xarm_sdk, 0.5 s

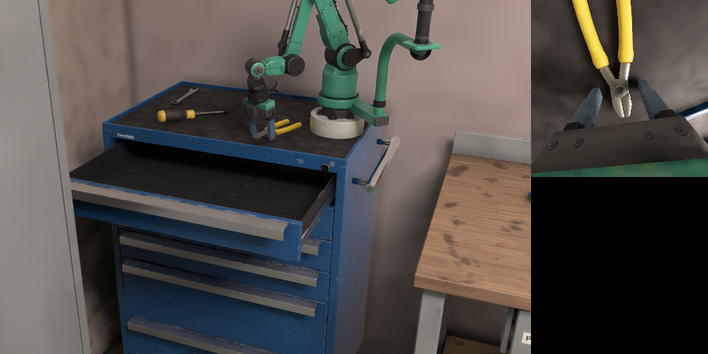R 214 -6 976, -15 -8 -98, -49 87 0, 51. Camera 782 1438 1543, -34 -85 -41, -93 37 1
arm.set_servo_cartesian([213.8, -6.0, 975.9, 179.9, -10.0, -150.7])
arm.set_gripper_position(570)

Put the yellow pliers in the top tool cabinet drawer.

arm.set_servo_cartesian([213.7, -6.0, 975.5, 180.0, -10.0, -150.7])
arm.set_gripper_position(0)
